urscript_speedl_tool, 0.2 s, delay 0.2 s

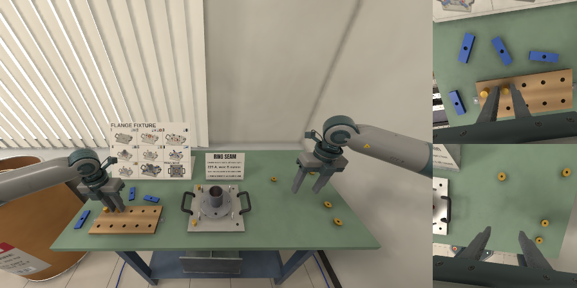R 338 461 346, 0 100 0, 100 0 0, 70. L -412 569 332, 0 100 0, 100 0 0, 27. Base. Head 0 35. Camera 755, 0 58 81, 100 0 0

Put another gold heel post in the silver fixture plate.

speedl(in_tool([0.000, 0.000, 0.000, 0.00, 0.00, 0.00]), a=5) # right
rq_move(116) # right
speedl(in_tool([0.000, 0.000, 0.000, 0.00, 0.02, 0.00]), a=5) # left
rq_move(205) # left
set_base([0.000, 0.000, 0.00])
set_head([0.00, 0.00])
